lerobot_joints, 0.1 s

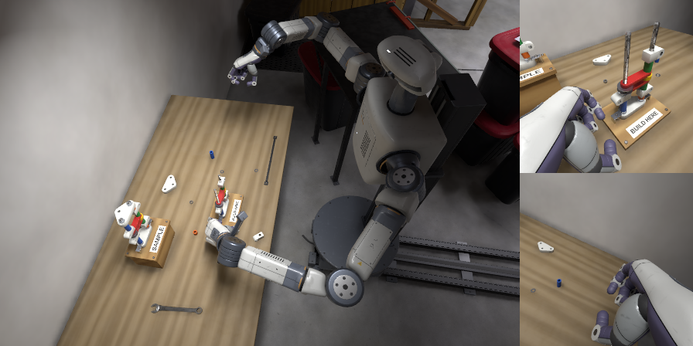R joints 92 73 -68 117 77 -75 63, 533 -290 279, 10 30 -95, 98 -20 4, 15, tips 18 25 107, 17 68 108, 7 43 74, -10 40 66, -21 39 59. L joints 67 51 -68 79 111 -55 -6, 614 206 88, -25 -47 -84, -86 50 -2, 19, tips 17 -23 107, 17 -71 107, 7 -44 74, -9 -40 66, -21 -39 60. Torso joints 606. Base. Camera 477 712 1157, 1 -56 -83, -100 4 -4
{"right_j1.pos": 91.9, "right_j2.pos": 72.6, "right_j3.pos": -68.2, "right_j4.pos": 116.7, "right_j5.pos": 77.3, "right_j6.pos": -75.3, "right_j7.pos": 62.6, "right_grip.pos": 16, "right_thumb_x.pos": 17.6, "right_thumb_y.pos": 25.4, "right_thumb_z.pos": 106.9, "right_index_x.pos": 17.1, "right_index_y.pos": 68.2, "right_index_z.pos": 107.8, "right_middle_x.pos": 6.6, "right_middle_y.pos": 43.2, "right_middle_z.pos": 73.8, "right_ring_x.pos": -9.9, "right_ring_y.pos": 40.2, "right_ring_z.pos": 65.7, "right_little_x.pos": -21.0, "right_little_y.pos": 39.5, "right_little_z.pos": 59.3, "left_j1.pos": 66.9, "left_j2.pos": 51.4, "left_j3.pos": -68.2, "left_j4.pos": 79.2, "left_j5.pos": 111.2, "left_j6.pos": -55.4, "left_j7.pos": -5.8, "left_grip.pos": 20, "left_thumb_x.pos": 16.7, "left_thumb_y.pos": -23.0, "left_thumb_z.pos": 106.8, "left_index_x.pos": 17.0, "left_index_y.pos": -70.6, "left_index_z.pos": 107.5, "left_middle_x.pos": 6.6, "left_middle_y.pos": -43.7, "left_middle_z.pos": 74.1, "left_ring_x.pos": -9.5, "left_ring_y.pos": -40.2, "left_ring_z.pos": 65.8, "left_little_x.pos": -20.9, "left_little_y.pos": -38.9, "left_little_z.pos": 59.6, "t1.pos": 606.4, "forward.pos": 0.0, "left.pos": 0.0, "turn_left.pos": 0.0}

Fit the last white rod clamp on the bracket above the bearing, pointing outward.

{"right_j1.pos": 91.9, "right_j2.pos": 72.6, "right_j3.pos": -68.2, "right_j4.pos": 116.7, "right_j5.pos": 77.3, "right_j6.pos": -75.3, "right_j7.pos": 62.5, "right_grip.pos": 16, "right_thumb_x.pos": 17.6, "right_thumb_y.pos": 24.7, "right_thumb_z.pos": 106.9, "right_index_x.pos": 17.5, "right_index_y.pos": 68.5, "right_index_z.pos": 107.9, "right_middle_x.pos": 6.6, "right_middle_y.pos": 43.1, "right_middle_z.pos": 73.8, "right_ring_x.pos": -9.9, "right_ring_y.pos": 40.2, "right_ring_z.pos": 65.9, "right_little_x.pos": -20.7, "right_little_y.pos": 39.5, "right_little_z.pos": 59.3, "left_j1.pos": 66.5, "left_j2.pos": 52.2, "left_j3.pos": -67.2, "left_j4.pos": 79.9, "left_j5.pos": 112.7, "left_j6.pos": -60.5, "left_j7.pos": -14.2, "left_grip.pos": 20, "left_thumb_x.pos": 16.8, "left_thumb_y.pos": -22.8, "left_thumb_z.pos": 106.8, "left_index_x.pos": 17.0, "left_index_y.pos": -70.6, "left_index_z.pos": 107.5, "left_middle_x.pos": 6.6, "left_middle_y.pos": -43.7, "left_middle_z.pos": 74.2, "left_ring_x.pos": -10.4, "left_ring_y.pos": -39.9, "left_ring_z.pos": 65.6, "left_little_x.pos": -20.6, "left_little_y.pos": -38.9, "left_little_z.pos": 59.6, "t1.pos": 606.4, "forward.pos": 0.0, "left.pos": 0.1, "turn_left.pos": 0.0}
